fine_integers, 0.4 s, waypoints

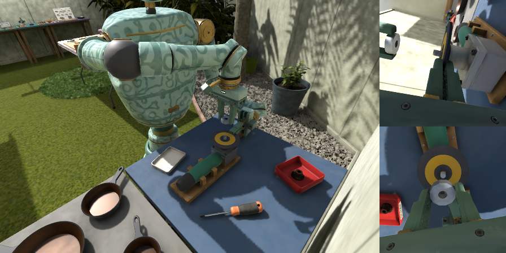R 441 38 206, 0 0 -100, -99 -11 0, 35. L 430 90 110, 19 -98 1, 0 -1 -100, 3. Base. Camera 832 -388 585, -67 46 -58, 60 80 -5
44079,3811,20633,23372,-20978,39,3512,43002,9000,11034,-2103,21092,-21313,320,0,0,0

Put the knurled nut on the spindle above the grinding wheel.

44099,3836,20677,23315,-20967,-62,47,43002,9000,11034,-2176,21119,-21261,2620,-4,-2,-4
